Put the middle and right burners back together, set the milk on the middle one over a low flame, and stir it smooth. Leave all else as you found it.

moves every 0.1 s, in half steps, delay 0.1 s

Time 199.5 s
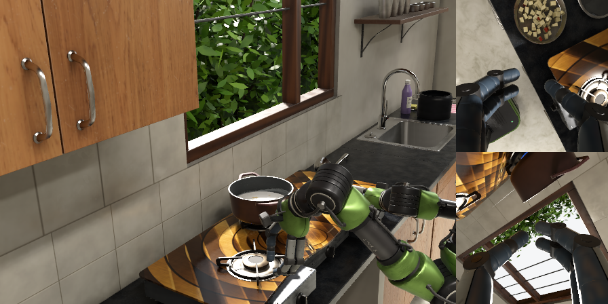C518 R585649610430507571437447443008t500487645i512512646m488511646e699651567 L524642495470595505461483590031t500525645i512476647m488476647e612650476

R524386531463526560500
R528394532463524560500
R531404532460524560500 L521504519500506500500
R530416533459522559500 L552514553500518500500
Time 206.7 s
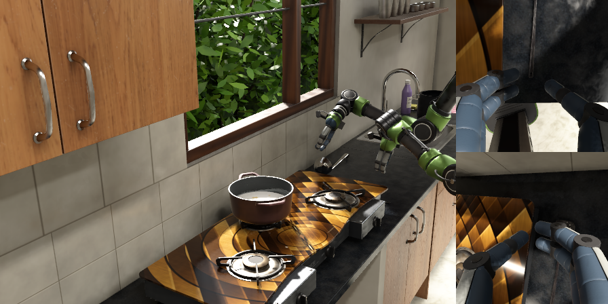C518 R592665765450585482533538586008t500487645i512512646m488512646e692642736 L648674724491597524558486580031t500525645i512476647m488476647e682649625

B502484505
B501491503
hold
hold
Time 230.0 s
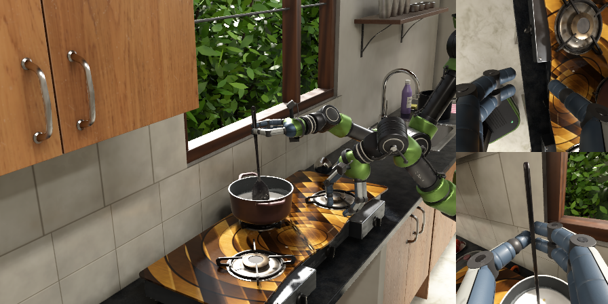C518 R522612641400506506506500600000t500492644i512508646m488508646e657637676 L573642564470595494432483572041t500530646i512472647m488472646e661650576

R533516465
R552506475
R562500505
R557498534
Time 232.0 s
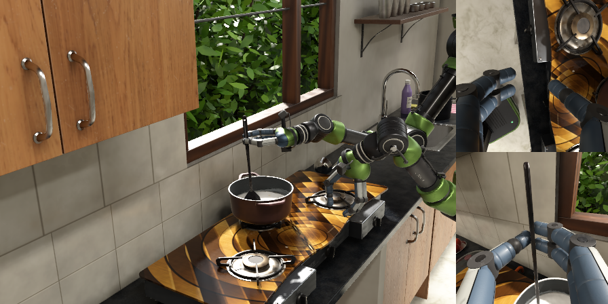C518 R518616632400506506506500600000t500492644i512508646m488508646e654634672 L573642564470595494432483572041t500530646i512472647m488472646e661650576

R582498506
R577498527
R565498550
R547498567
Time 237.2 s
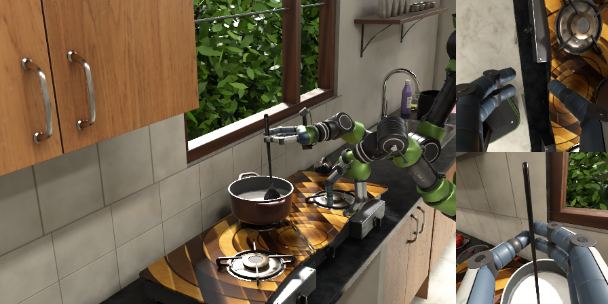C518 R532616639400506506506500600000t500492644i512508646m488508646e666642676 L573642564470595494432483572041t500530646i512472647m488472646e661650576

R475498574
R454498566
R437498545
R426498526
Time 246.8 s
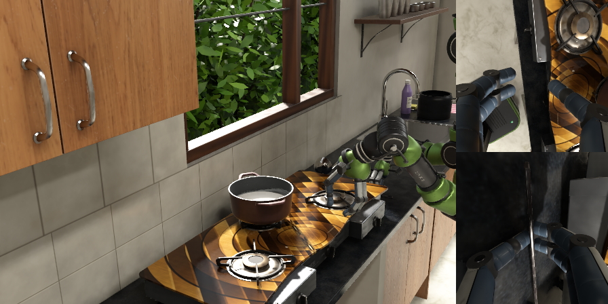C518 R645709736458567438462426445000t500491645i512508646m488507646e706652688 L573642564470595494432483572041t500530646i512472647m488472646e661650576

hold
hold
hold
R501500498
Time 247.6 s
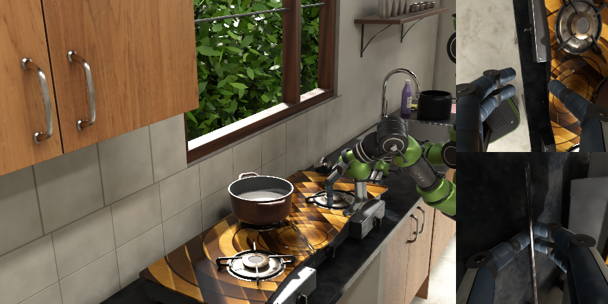C518 R644709736458567439462426445000t500491645i512508646m488507646e706652688 L573642564470595494432483572041t500530646i512472647m488472646e661650576

Rt500516493i500483492m500484492
R503500500504500498500t500506498i500494498m500494498
R501498498511500493500t500499500i500501500m500501500
R500498497520500488500
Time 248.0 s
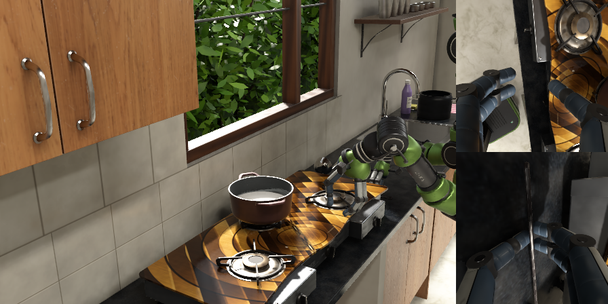C518 R644709736459569440461427443001t500490645i512509646m488508646e706652687 L573642564470595494432483572041t500530646i512472647m488472646e661650576

R498496496526500482500t500499499i500501499m500501499
R498496493529500479500t500501499i500499499m500499499
R496496492532500479500t500496500i500504500m500505500
R495496491530500481500t500495500i500506501m500507501
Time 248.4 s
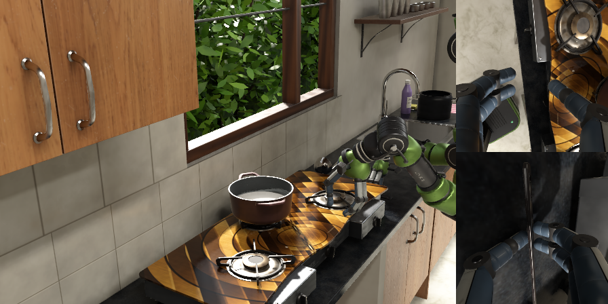C518 R644709736466579449455439435004t500488645i512510646m488509646e708652685 L573642564470595494432483572041t500530646i512472647m488472646e661650576

R495496491530500481500t500490500i500510501m500511501
R493496489529500479500t500493500i500505501m500505501
R495498491529500479500t500492500i500505500m500505500
R495500494529500479500t500493500
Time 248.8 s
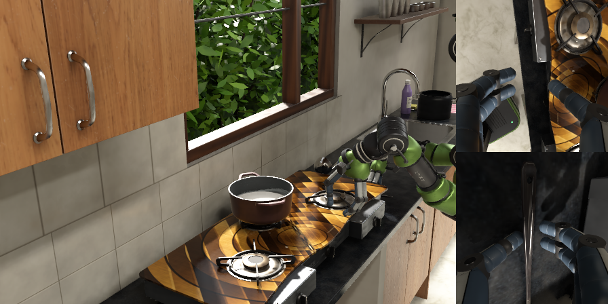C518 R643709734475590464449456426020t500480645i512518647m488518647e711651683 L573642564470595494432483572041t500530646i512472647m488472646e661650576

R498500496521500486500
Rt500496501
Rt500498501
R503500500t500499501
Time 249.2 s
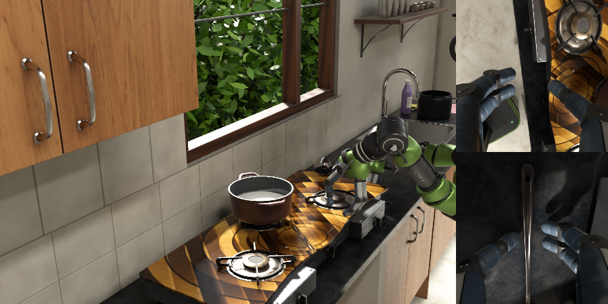C518 R643709734483595474446469421028t500475645i512520647m488520646e712651683 L573642564470595494432483572041t500530646i512472647m488472646e661650576

Rt500500501
Rt500501501
R504486501
R506458502t500501500
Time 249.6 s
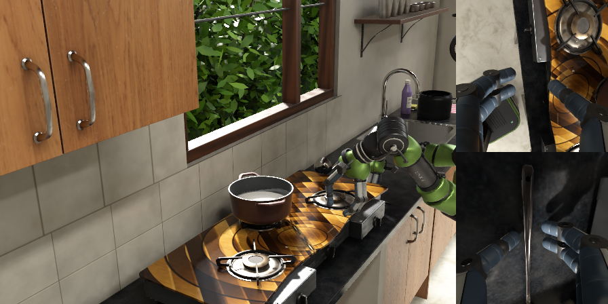C518 R643709734483595475446469421027t500476646i512520647m488520646e713651683 L573642564470595494432483572041t500530646i512472647m488472646e661650576

R518430509504504498500t500492500i500510500m500510500
R538412517510512497500t500484499i500518500m500518500
R560408524518520496500
R579406529525526494500
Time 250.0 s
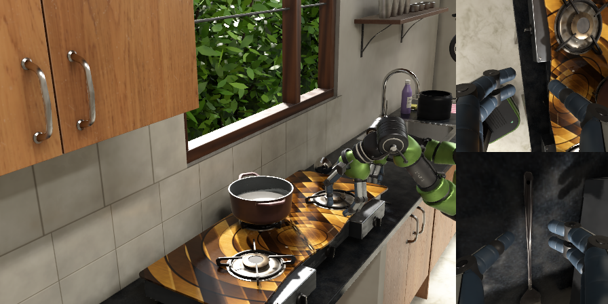C518 R646699736482596478443472422048t500466646i512532647m488531647e713651682 L573642564470595494432483572041t500530646i512472647m488472646e661650576

R593406534531530493500t500497500
R599406536533532493500
R600408537533532493500
R600408537533532493500
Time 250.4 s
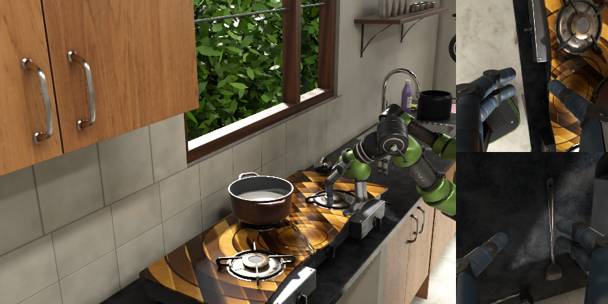C518 R660683742483599497431486429060t500461645i512538647m488538646e719650677 L573642564470595494432483572041t500530646i512472647m488472646e661650576

R600408537533532493500
R602408539533534493500
R585422531528528494500
R556450519518518494500
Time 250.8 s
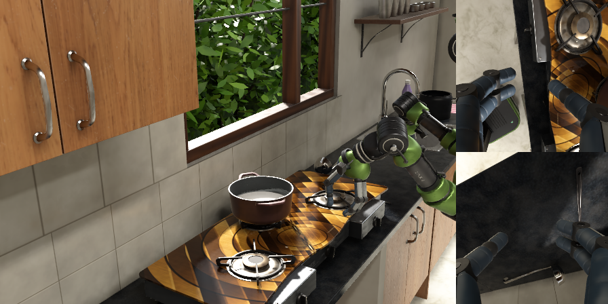C518 R676669749487598518419500442060t500461645i512538647m488538646e722649671 L573642564470595494432483572041t500530646i512472647m488472646e661650576

hold
R512492504504504498500
hold
R502500501
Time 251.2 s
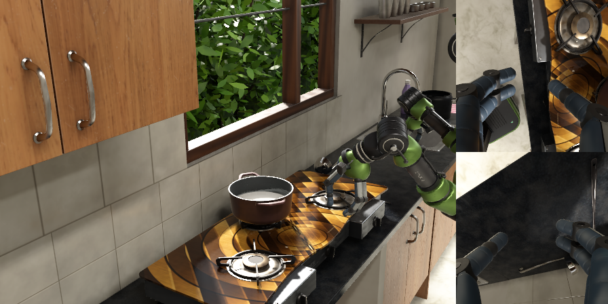C518 R681664751490597524416505447060t500461645i512538647m488538646e722648669 L573642564470595494432483572041t500530646i512472647m488472646e661650576

hold
hold
hold
hold
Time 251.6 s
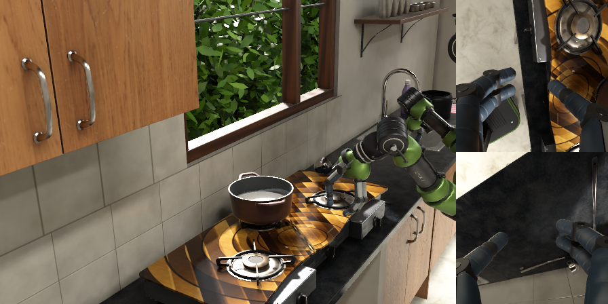C518 R681664751490597524416505447060t500461645i512538647m488538646e722648669 L573642564470595494432483572041t500530646i512472647m488472646e661650576

hold
hold
hold
hold
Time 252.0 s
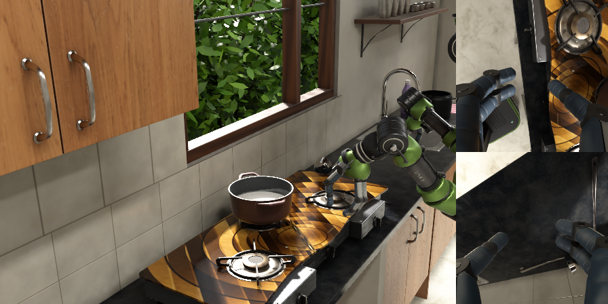C518 R681664751490597524416505447060t500461645i512538647m488538646e722648669 L573642564470595494432483572041t500530646i512472647m488472646e661650576

hold
hold
hold
hold
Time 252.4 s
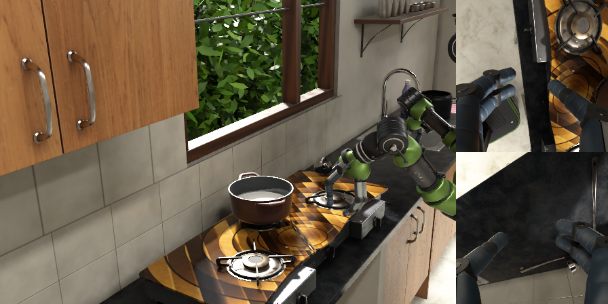C518 R681664751490597524416505447060t500461645i512538647m488538646e722648669 L573642564470595494432483572041t500530646i512472647m488472646e661650576

hold
hold
hold
hold
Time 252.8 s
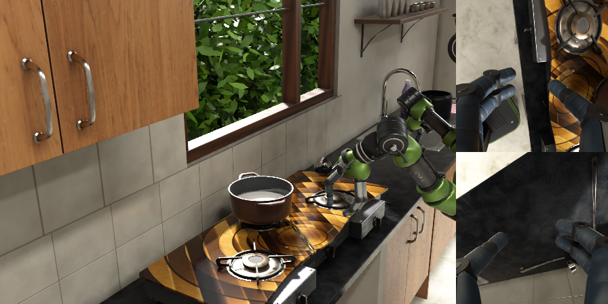C518 R681664751490597524416505447060t500461645i512538647m488538646e722648669 L573642564470595494432483572041t500530646i512472647m488472646e661650576

done
